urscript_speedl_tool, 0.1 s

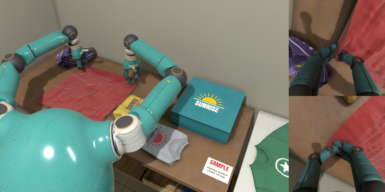R -62 870 1064, -1 100 0, -96 -1 -28, 0, tips 0 -5 145, 12 0 145, -12 3 147. L -340 866 1184, 9 98 16, -7 16 -98, 0, tips 0 4 146, 12 -5 148, -12 -5 147. Base. Camera 897, 0 68 74, 100 0 0

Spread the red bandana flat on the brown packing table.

speedl(in_tool([-0.004, 0.000, 0.007, -0.02, 0.04, 0.00]), a=5) # right
rq_move(255) # right
set_thumb([0.000, 0.000, 0.000]) # right
set_index([0.000, 0.000, 0.000]) # right
set_middle([0.000, 0.000, 0.000]) # right
speedl(in_tool([0.000, -0.003, 0.003, 0.00, 0.00, 0.00]), a=5) # left
rq_move(255) # left
set_thumb([0.000, 0.000, 0.000]) # left
set_index([0.000, 0.000, 0.000]) # left
set_middle([0.000, 0.000, 0.000]) # left
set_base([0.000, 0.000, 0.00])
